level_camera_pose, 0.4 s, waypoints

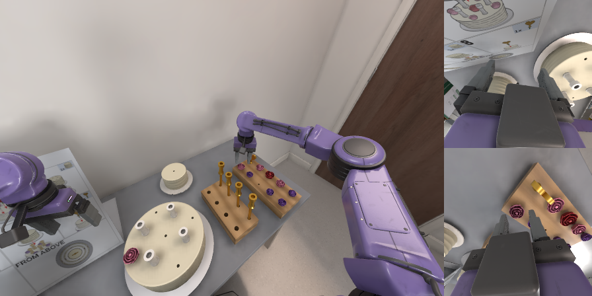R 99 495 513, 0 100 0, 100 0 -6, 45. L -405 420 184, 0 100 0, 98 0 21, 94. Base. Camera 592, 0 63 77, 100 0 0
R525624378500600500600500494045 L399605296500600500598500521094 B500500500

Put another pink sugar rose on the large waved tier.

R524633378500600500600500494045
